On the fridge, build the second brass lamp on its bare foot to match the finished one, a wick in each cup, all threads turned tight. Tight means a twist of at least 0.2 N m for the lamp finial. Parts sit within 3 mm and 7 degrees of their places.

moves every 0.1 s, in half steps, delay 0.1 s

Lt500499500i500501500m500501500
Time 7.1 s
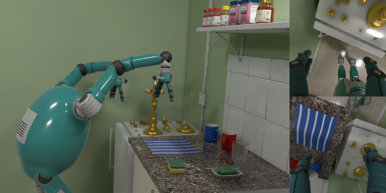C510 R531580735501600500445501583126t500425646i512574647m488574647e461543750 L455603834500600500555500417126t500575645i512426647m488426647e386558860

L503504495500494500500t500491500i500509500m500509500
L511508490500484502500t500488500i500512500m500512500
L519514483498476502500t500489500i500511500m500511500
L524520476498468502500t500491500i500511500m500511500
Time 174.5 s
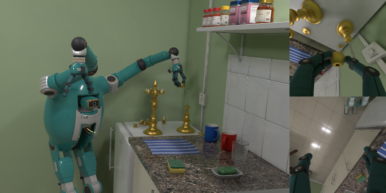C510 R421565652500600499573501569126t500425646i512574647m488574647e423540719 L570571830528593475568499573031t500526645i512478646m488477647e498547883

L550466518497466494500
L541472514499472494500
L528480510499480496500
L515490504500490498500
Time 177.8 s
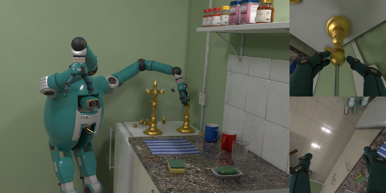C510 R421565652500600499573501569126t500425646i512574647m488574647e423540719 L580606834537591481548499588045t500533646i512471646m488470647e495546884

Li500497500
Lt500501500i500498500m500499500
Lt500507502i500492502m500493501
Lt500521504i500479503m500479503
Lt500532502i500469502m500471502
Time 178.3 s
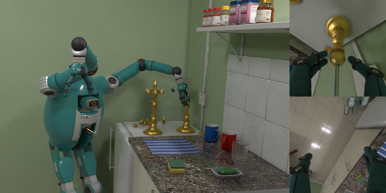C510 R421565652500600499573501569126t500425646i512574647m488574647e423540719 L580606834537591481548499588057t500538647i512463648m488464647e495546884

Lt500531499i500470499m500471499
Li500477497m500477497
Lt500512497m500486497
hold
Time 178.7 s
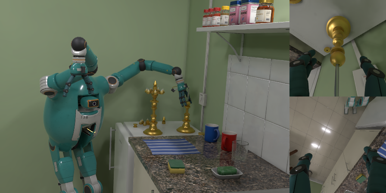C510 R421565652500600499573501569126t500425646i512574647m488574647e423540719 L580606834537591481548499588123t500571647i512430648m488431648e495546884

hold
L479488509t500496499i500504499m500504499
L456474513t500488500i500512500m500512500e461474521
L439458496500500502500
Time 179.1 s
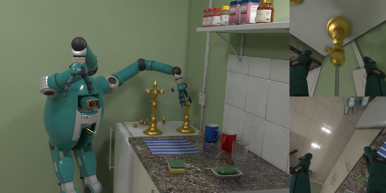C510 R421565652500600499573501569126t500425646i512574647m488574647e423540719 L577604836537591482548499588126t500572646i512429647m488429647e491543886

L432448470503500504500t500490500i500511500m500511500
L441446449503500506500t500493500i500511500m500511500
L453446433503502506500t500494500i500511500m500511500
L457448424503502506500t500495500i500511500m500511500
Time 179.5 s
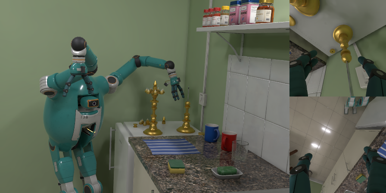C510 R421565652500600499573501569126t500425646i512574647m488574647e423540719 L564593828535592483548499588098t500559646i512444647m488444647e488540887

L457448422503500506500t500494499i500511499m500511498
L457448422503500506500t500493499i500511495m500510495
L459450424503502506500t500492499i500504499m500505498
L459450424503502506500t500491499i500504496m500503497e590576433
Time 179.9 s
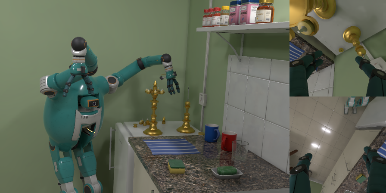C510 R421565652500600499573501569126t500425646i512574647m488574647e423540719 L554582811531594485548498588077t500552646i512458645m488458644e501549880

L457450424503500506500t500491496i500501498e587562409
L453452422503500506500t500495501i500508498m500507498e566528406
L445458424505502505500t500500501i500500499m500500499e543496414
L440466427t500496500i500502500m500503500e524474425
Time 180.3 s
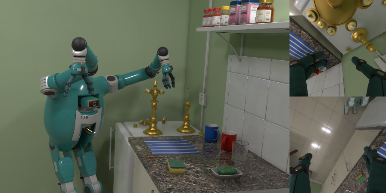C510 R421565652500600499573501569126t500425646i512574647m488574647e423540719 L543571794527595486549499587065t500543644i512462642m488461642e515556860

L436476427503502504500t500484497i500508499m500508499e515470433
L432474428501504504500t500498500i500500499m500500501e505456441
L428482431503504504500t500494499i500505499m500504499e499454445
L426484433503504504500t500508498i500494501m500494501e495452444
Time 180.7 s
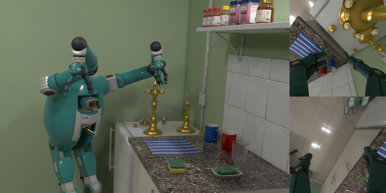C510 R421565652500600499573501569126t500425646i512574647m488574647e423540719 L528565778524596488551498586054t500536644i512465642m488465642e517547846

L428484431501504504500t500505497i500495501m500495500e491450443
L428484431501502504500e485446442
Re500498500 L428484431501502504500e476444441
L426482431501504504500e468440442
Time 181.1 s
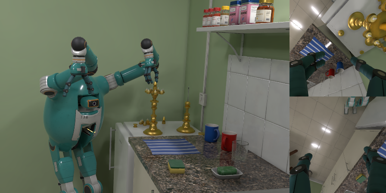C510 R421565652500600499573501569126t500425646i512574647m488574647e423540719 L512562763522597489552498585064t500541641i512460642m488460642e513535833

L429486435503504504500e466446443
L443484446e466452455
L459492462500502502500e471462470
L479496481
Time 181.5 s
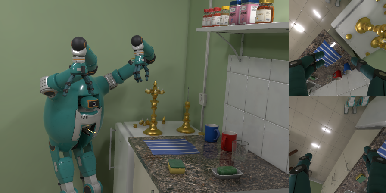C510 R421565652500600499573501568126t500425646i512574647m488574647e423540719 L498559750520598491554497584065t500542641i512460642m488460642e505525823

hold
L502500500
hold
hold
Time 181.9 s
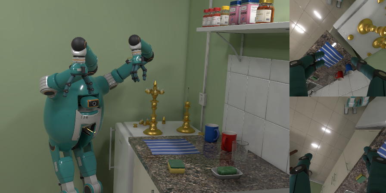C510 R421565652500600499573501569126t500425646i512574647m488574647e423540719 L496558749519598490555498584065t500542641i512460642m488460642e505524822

B500499505
B500496513
B500493523
B500490532
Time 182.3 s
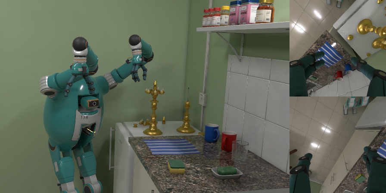C510 R424565653500600499571501570126t500425646i512574647m488574647e425540719 L497558751519598491552498585065t500542641i512460642m488460642e503524826

B500488541
B501486548
B501484555
B501482562
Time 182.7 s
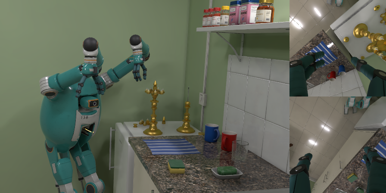C510 R440565654500600499561501579126t500425646i512574647m488574647e432540721 L498558761520598493541498591065t500542641i512460642m488460642e494524837

B501480568
B501479573
B501478576
B501477578
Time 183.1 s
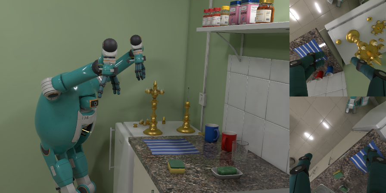C510 R464565661500600499543501590126t500425646i512574647m488574647e442540724 L498558778521598498520498598065t500542641i512460642m488460642e477524852

B502477579
B502477579
B501477579
B501478577
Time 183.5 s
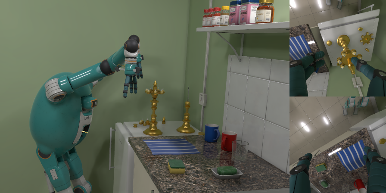C510 R489565674500600499520501598126t500425646i512574647m488574647e452540731 L494558796521598503496498600065t500542641i512460642m488460642e455524863

B501479573
B501480569
B501481564
B501483557
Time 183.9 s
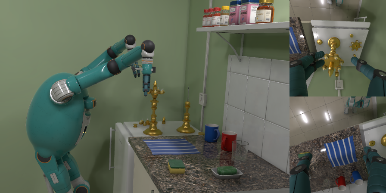C510 R507565692500600499497501600126t500425646i512574647m488574647e460540739 L486558812520598508474498597065t500542641i512460642m488460642e434524868

B501485550
B501488543
B500490534
B500493525
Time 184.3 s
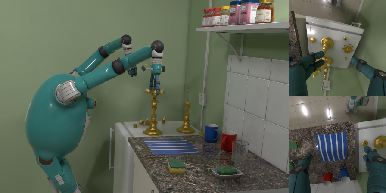C510 R518565706500600499483501598126t500425646i512574647m488574647e463540745 L479558821519598511460498592065t500542641i512460642m488460642e421524869

B500495516
hold
hold
hold
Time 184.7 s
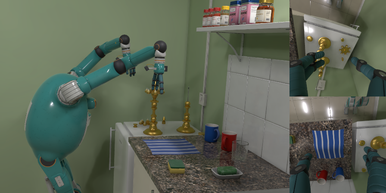C510 R521565709501600499479501598126t500425646i512574647m488574647e464540746 L477558823518598511456498590065t500542641i512460642m488460642e418524869

hold
hold
hold
L514518486500504500500e500490490
